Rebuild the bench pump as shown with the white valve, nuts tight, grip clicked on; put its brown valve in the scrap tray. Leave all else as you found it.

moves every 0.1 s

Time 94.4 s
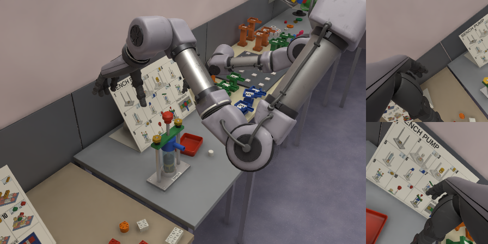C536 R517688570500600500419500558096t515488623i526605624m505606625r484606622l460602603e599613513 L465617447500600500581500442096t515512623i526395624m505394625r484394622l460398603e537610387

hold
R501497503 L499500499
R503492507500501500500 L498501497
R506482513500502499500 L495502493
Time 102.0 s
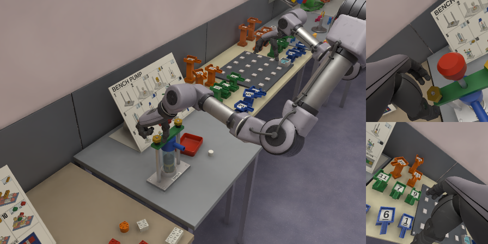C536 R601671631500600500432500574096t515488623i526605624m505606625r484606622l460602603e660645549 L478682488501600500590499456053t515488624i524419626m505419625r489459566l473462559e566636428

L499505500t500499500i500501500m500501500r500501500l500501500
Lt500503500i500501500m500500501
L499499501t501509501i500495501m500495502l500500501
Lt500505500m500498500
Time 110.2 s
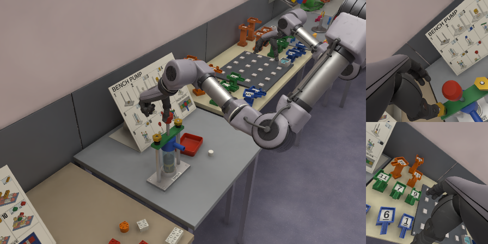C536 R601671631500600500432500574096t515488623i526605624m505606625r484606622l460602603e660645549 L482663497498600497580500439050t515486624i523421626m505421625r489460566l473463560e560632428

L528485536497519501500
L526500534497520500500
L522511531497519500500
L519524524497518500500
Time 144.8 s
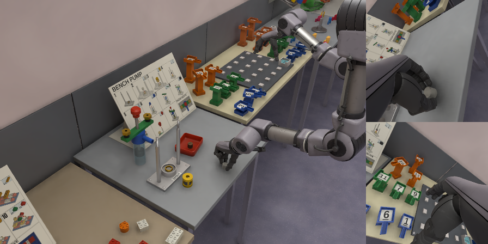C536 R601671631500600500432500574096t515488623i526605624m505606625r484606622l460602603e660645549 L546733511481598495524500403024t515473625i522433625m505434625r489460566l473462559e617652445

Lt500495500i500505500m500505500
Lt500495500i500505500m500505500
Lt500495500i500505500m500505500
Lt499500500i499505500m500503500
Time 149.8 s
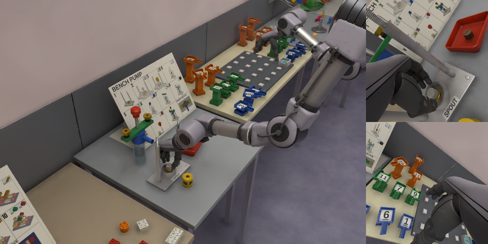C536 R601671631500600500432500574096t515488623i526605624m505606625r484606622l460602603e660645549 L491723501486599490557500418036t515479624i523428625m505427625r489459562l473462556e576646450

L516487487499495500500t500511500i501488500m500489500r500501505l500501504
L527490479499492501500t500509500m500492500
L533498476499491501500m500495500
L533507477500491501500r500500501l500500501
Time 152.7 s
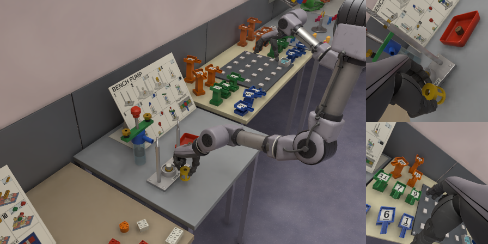C536 R601671631500600500432500574096t515488623i526605624m505606625r484606622l460602603e660645549 L504720491486598487569500428031t515477624i523430625m505431625r489460561l473462556e591649437

L467473523
L467483524r500499497l500499498
L474495519
L485504512
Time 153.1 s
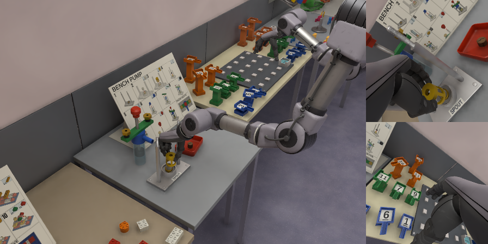C536 R601671631500600500432500574096t515488623i526605624m505606625r484606622l460602603e660645549 L491713501486598487569500428031t515477624i523430625m505431625r488459558l473462553e580648447

L495507504r500499498l500499498
L499505500
hold
L500500500r500498499l500499499
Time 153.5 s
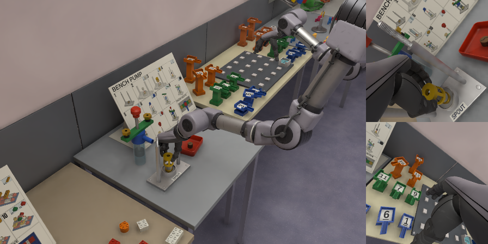C536 R601671631500600500432500574096t515488623i526605624m505606625r484606622l460602603e660645549 L489715502486598487569500428031t515477624i523430625m505431625r488458556l472461551e579648450

L500500500
hold
L500501500
L500503500500499499500
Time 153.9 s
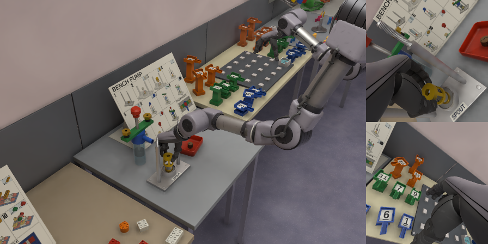C536 R601671631500600500432500574096t515488623i526605624m505606625r484606622l460602603e660645549 L490715502486598487570500428031t515477624i523430625m505431625r488457555l472460551e579648450

L501507500
L501511500
L501514500
L500514500
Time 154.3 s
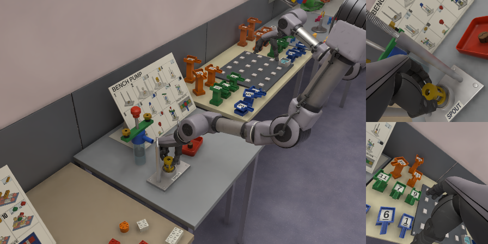C536 R601671631500600500432500574096t515488623i526605624m505606625r484606622l460602603e660645549 L490720502487598487570499429031t515477624i523430625m505431625r488457555l472460551e579648452

L500508500
hold
hold
L500501500t501484496i499508498m500509497
L500503500t500495499i500503499m500503499
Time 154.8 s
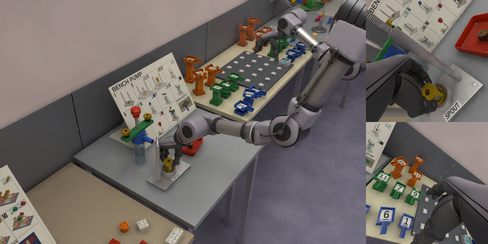C536 R601671631500600500432500574096t515488623i526605624m505606625r484606622l460602603e660645549 L490722502487598487570500429031t515477624i523430625m505431625r488457555l472460551e579647453

Lt500501500i500499500m500499500
hold
Li500499500m500499500
Lt501500500i500499500m500499500
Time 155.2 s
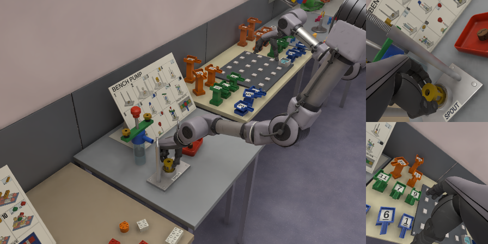C536 R601671631500600500432500574096t515488623i526605624m505606625r484606622l460602603e660645549 L490722502487598487570500429035t515479624i523429625m505429625r488457555l472460551e579647453

Lt500502500i500497500m500497500
Lt500504500i500495500m500495500
Li500497500m500497500
L500497500i500498500m500497500r500502504l500501503
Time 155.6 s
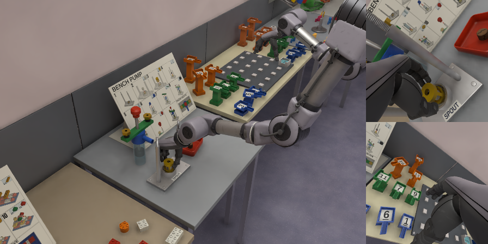C536 R601671631500600500432500574096t515488623i526605624m505606625r484606622l460602603e660645549 L490722502487598487570499429043t515483624i523425625m505425625r488457555l472460551e579647453

L500492500t500504500i500495500m500495500r500503506l500501504
L499483500t500504500r500502507l500501505
L498473502r500501506l500501505
L497462504501500499500r500501505l500501504
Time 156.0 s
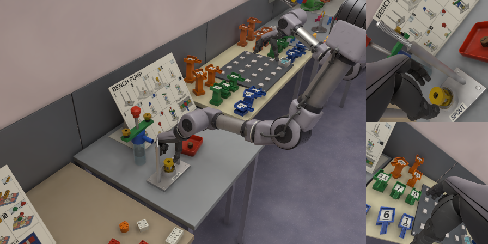C536 R601671631500600500432500574096t515488623i526605624m505606625r484606622l460602603e660645549 L490713502487598487570500429051t515486624i523420625m505420626r489459563l473462557e579648450

L495453506502500499500l500501503
L493448507502500498500
L492449508
L489449510502500497500
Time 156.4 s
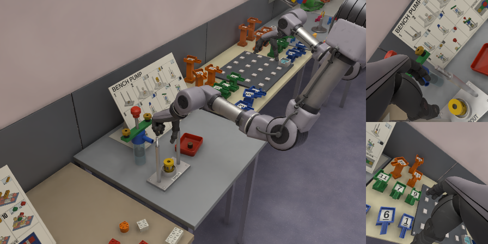C536 R601671631500600500432500574096t515488623i526605624m505606625r484606622l460602603e660645549 L487691506489599489570500429052t515487624i524420625m505420626r489460566l473462559e575645446

L485449512503500497500
L480453513503500497500
L476458514503499497500
L471467515503499496500
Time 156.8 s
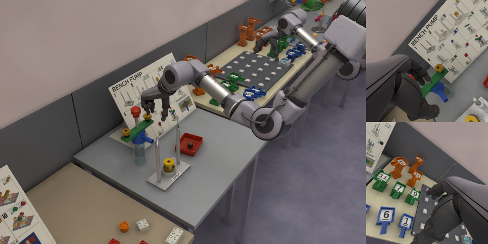C536 R601671631500600500432500574096t515488623i526605624m505606625r484606622l460602603e660645549 L478672512494600494571500429052t515487624i524420625m505420626r489460566l473462559e564640450

L467478516504499496500
L466490515504499497500
L466499514503500497500
L472504512502500498500
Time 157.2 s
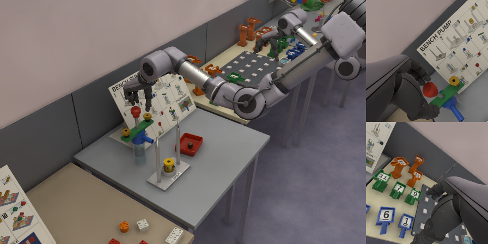C536 R601671631500600500432500574096t515488623i526605624m505606625r484606622l460602603e660645549 L463668518500600499571499429052t515487624i524420625m505420626r489460566l473462559e552631462

L481505509
L491505504
L497503501
hold
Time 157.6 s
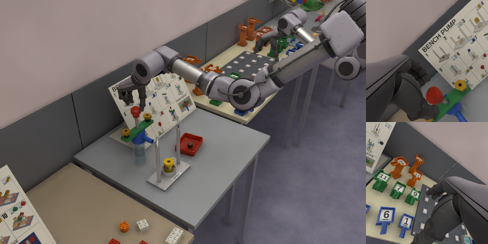C536 R601671631500600500432500574096t515488623i526605624m505606625r484606622l460602603e660645549 L460670520500600500571500430052t515487624i524420625m505420626r489460566l473462559e548627468

L500500500501500500500
hold
hold
L500503500t500496500i500503500m500504500
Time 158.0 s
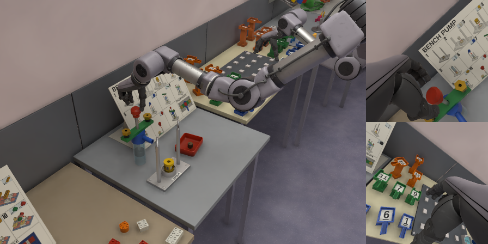C536 R601671631500600500432500574096t515488623i526605624m505606625r484606622l460602603e660645549 L460670520500600500571500430052t515487624i524420625m505420626r489460566l473462559e548627467

L500507500t500495500i500505500m500505500
L500511500t500495500m500505500
L500512500t500496500i500504500m500505500
L500511500t500496500i500504500m500505500
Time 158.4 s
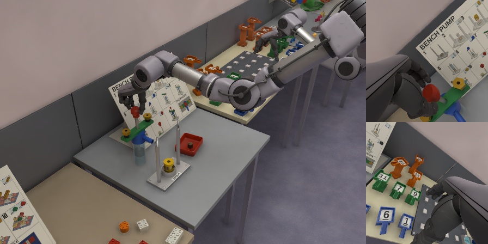C536 R601671631500600500432500574096t515488623i526605624m505606625r484606622l460602603e660645549 L460674520500600500571500430040t515481624i523425625m505426626r489460566l473462559e549627468

L500508500t500496500i500504500m500505500
Lt500496500i500504500m500505500
L500501500t500496500i500504500m500505500
Lt500501500i500504501m500501500
Lt500501500i500504500
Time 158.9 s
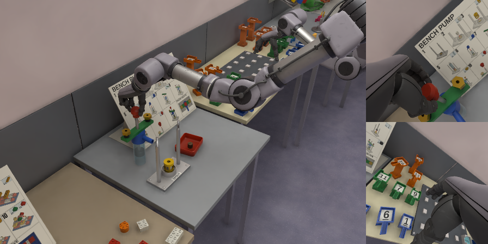C536 R601671631500600500432500574096t515488623i526605624m505606625r484606622l460602603e660645549 L459676520500600500571500430033t515479625i523430625m505431626r489460566l473462559e549627469

Lt501491498i500502499m500505498
Lt502474493i499509497m500513495r500499498l500500498
Lt503467489i499512496m500515494r500500497
Lt503470490m500515494l500500497
L500499500i499513496m500516494r500500497
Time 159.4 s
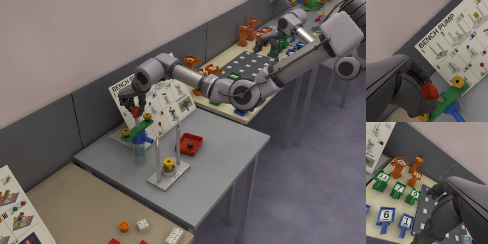C536 R601671631500600500432500574096t515488623i526605624m505606625r484606622l460602603e660645549 L460676520500600500571500430029t515476624i522431625m505431625r489460563l473462557e549627469

L500496500r500500497l500500498
L499492500l500500498
L498486500t503469489i499514496m500517493r500500497l500500498
L498482500t504466487i499516495m500519492l500499498
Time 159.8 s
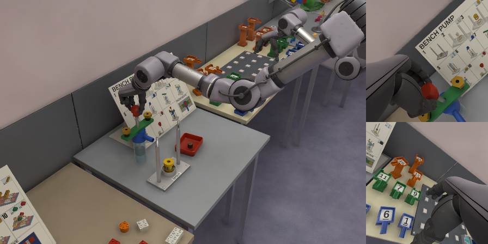C536 R601671631500600500432500574096t515488623i526605624m505606625r484606622l460602603e660645549 L460674520500600500571500430029t515476624i522431625m505431625r489460560l473462554e549627468

L499482500t505462484i499518494m500521491r500499497l500499498
L500487500t505460484i498519494m500522491l500499498
L500493501l500499498
Lr500499499
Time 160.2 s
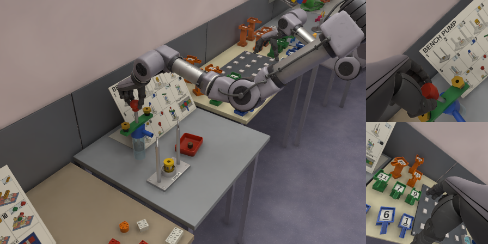C536 R601671631500600500432500574096t515488623i526605624m505606625r484606622l460602603e660645549 L460669520500600500571500430029t515476624i522431625m505432626r488459557l473461552e548627467

L499498501
L499498500
Lt505461483m500522490r500499499l500499499
hold
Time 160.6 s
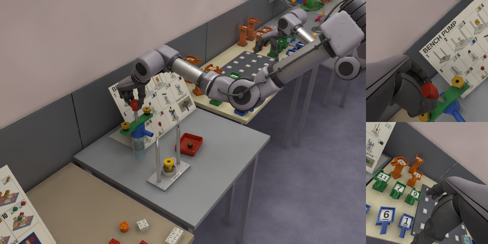C536 R601671631500600500432500574096t515488623i526605624m505606625r484606622l460602603e660645549 L460668520500600500571500430029t515475624i522431625m505431626r488458556l472460551e548627467

hold
L499497500
L500494500
L503490499
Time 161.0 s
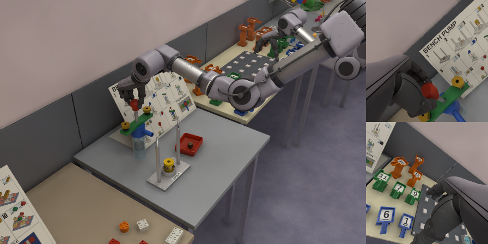C536 R601671631500600500432500574096t515488623i526605624m505606625r484606622l460602603e660645549 L460668520500600500571500430029t515475624i522431625m505431626r488457556l472460550e548627467

L508488496
L514487492
L520486487
L526486483500501500500
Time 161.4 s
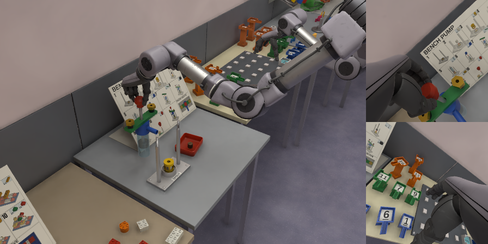C536 R601671631500600500432500574096t515488623i526605624m505606625r484606622l460602603e660645549 L466663517500600500571500430029t515475624i522431625m505431626r488457556l472460550e551630459

L531486480
L533486478
L533487477500501500500
L531489479
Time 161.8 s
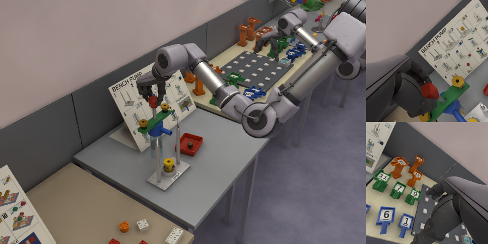C536 R601671631500600500432500574096t515488623i526605624m505606625r484606622l460602603e660645549 L479657508499600500570501429029t515475624i522431625m505431626r488457556l472460550e556633440

L526493482
L519496487
L514499491500501499500
L508502495
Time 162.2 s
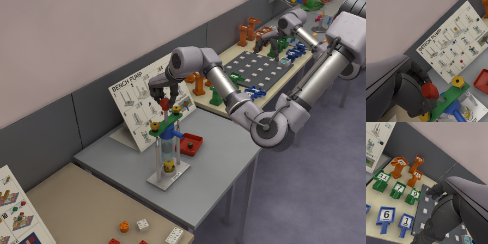C536 R601671631500600500432500574096t515488623i526605624m505606625r484606622l460602603e660645549 L489656501499600500570501428029t515475624i522431625m505431626r488457556l472460550e558630425

L503503498
L500502500
hold
hold
